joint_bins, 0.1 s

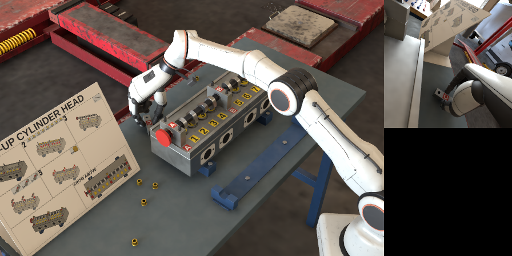R joints 44 59 45 17 75 -100, 705 -439 31, 0 0 -100, 93 37 0, 8, tips 21 46 177, 22 88 178, 9 61 106, -14 57 94, -30 56 85. Torso joints 416. Base. Camera 478 805 1178, 5 -73 -68, -100 -7 0

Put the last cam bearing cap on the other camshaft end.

128 128 128 128 128 128 0 128 128 128 128 128 128 128 128 128 128 128 128 128 128 128 128 128 128 128
